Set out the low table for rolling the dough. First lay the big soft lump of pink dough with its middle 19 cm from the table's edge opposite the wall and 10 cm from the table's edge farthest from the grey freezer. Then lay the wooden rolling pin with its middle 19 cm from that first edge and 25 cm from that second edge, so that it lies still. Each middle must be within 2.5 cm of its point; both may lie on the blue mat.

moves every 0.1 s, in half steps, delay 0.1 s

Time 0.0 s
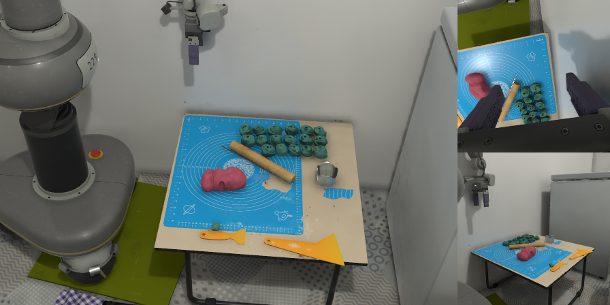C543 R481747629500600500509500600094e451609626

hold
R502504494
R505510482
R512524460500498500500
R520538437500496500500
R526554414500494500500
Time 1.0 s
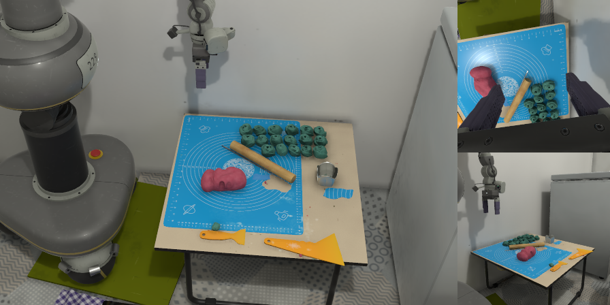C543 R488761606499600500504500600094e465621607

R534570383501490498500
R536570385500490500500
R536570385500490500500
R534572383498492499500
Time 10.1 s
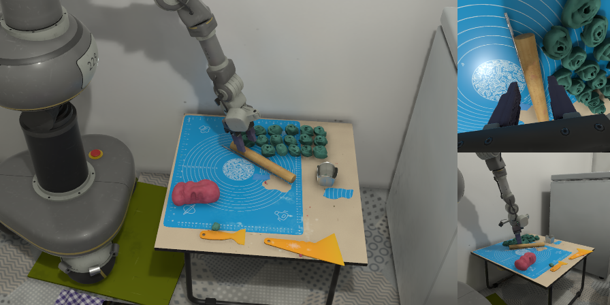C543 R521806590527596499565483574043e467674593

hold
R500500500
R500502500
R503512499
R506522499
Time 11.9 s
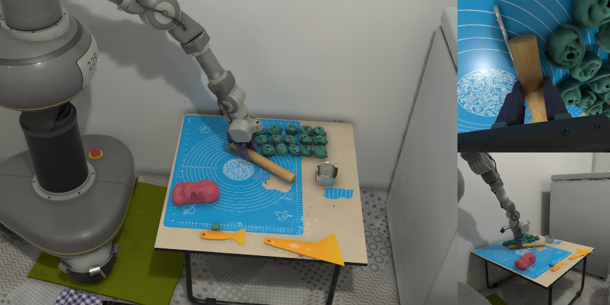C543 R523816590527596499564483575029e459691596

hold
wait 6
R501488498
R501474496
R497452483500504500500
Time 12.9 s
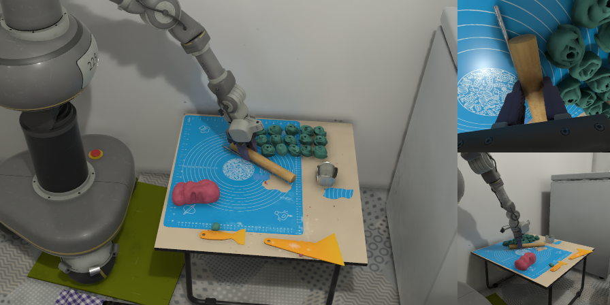C543 R523815589527596499564483575029e460688596

R489440466499508502500
R478448435498514503500
R469468410497520505500
R463486389496526507500
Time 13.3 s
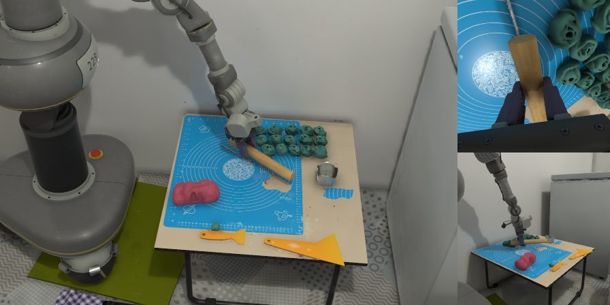C543 R520806578525597496571484569029e467675590

R463496382496528507500
R463500382494528506500
R464506387494524506500
R472518409
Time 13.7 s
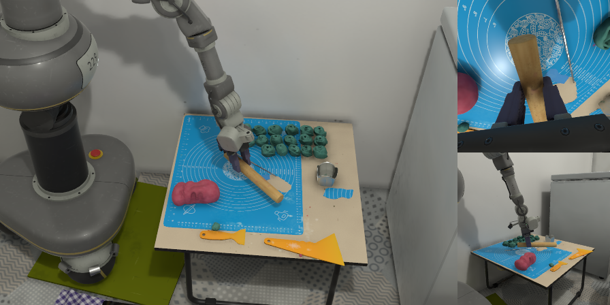C543 R515806561521597491580488559029e468673581

R478530435496508502500
R490536465
R494532484
hold
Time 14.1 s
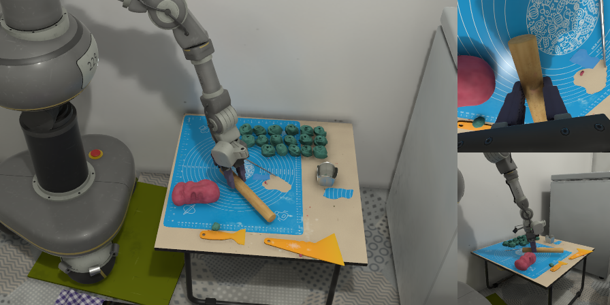C543 R512812553519597489582490556029e466680577

R500508500
hold
hold
hold
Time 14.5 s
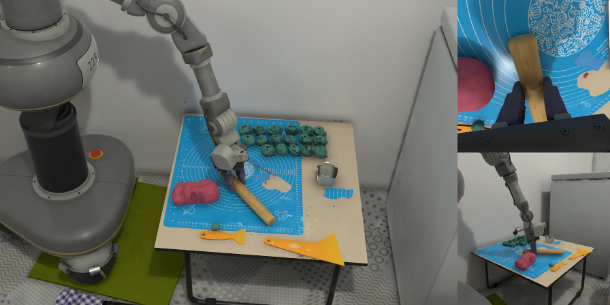C543 R512813552520597488582490556029e465681578

R500504500
R500512500
R500516500
R500516500501500498514
hold
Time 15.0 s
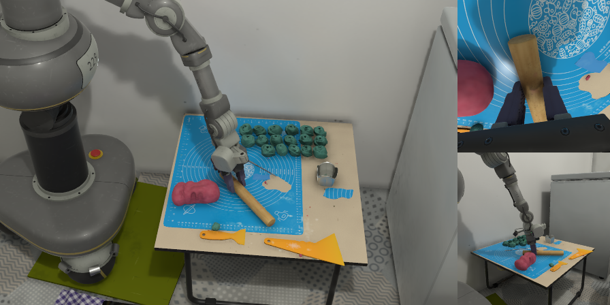C543 R512816553520597489582490556029e463684578

hold
hold
hold
hold
R497490501
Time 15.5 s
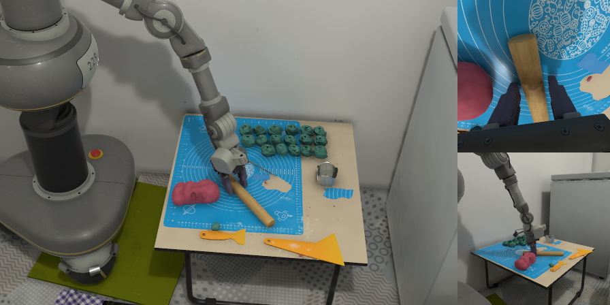C543 R512816552520597489582489556043e463685577

R496478502
R493456503
R491436506499500502534
R490412508
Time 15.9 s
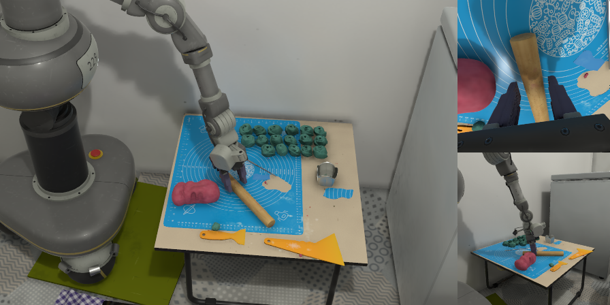C543 R511810553521597489582489556043e467676575

R488396507499500502540
R489392505502500501540
R492396502502500501523
R493412503
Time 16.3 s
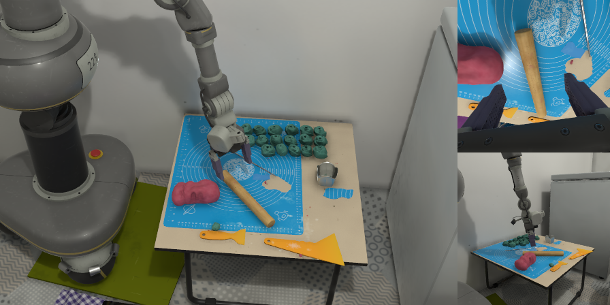C543 R510793554521597488582489556094e471656570

R496426502
R496448502
R497464501
hold
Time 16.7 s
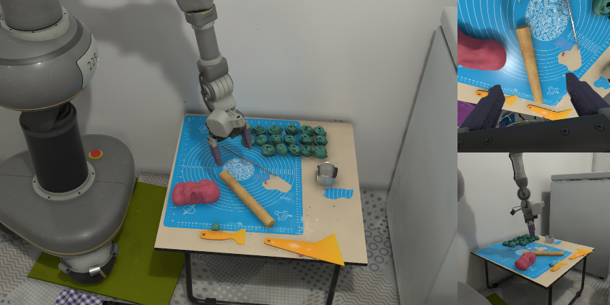C543 R509782554520597489582489556094e472645569

hold
hold
hold
hold
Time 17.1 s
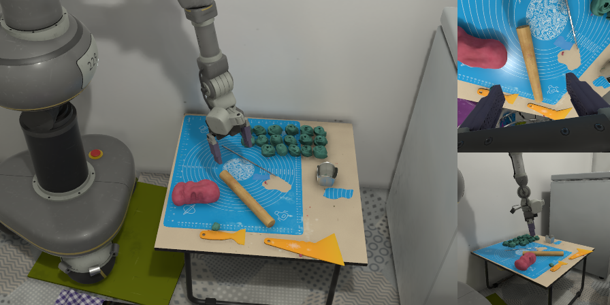C543 R509781554520597489582489556094e472644570

hold
R500498500
hold
hold
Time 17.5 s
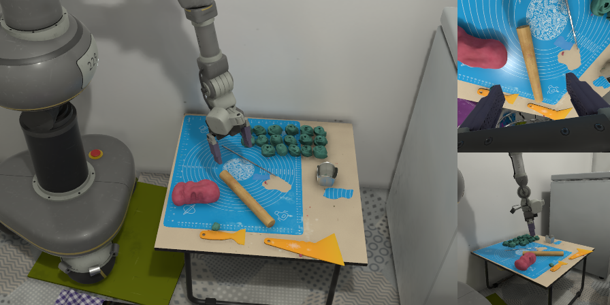C543 R509781554520597489582489556094e472644570

hold
hold
hold
hold
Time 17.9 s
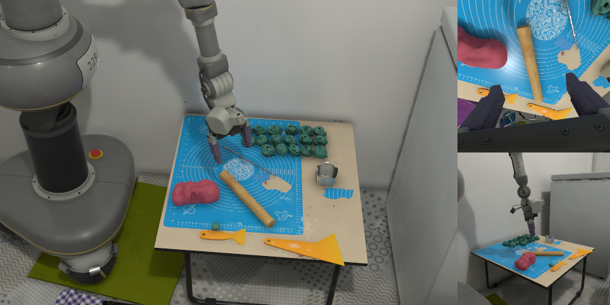C543 R509781554520597489582489556094e472644570

done
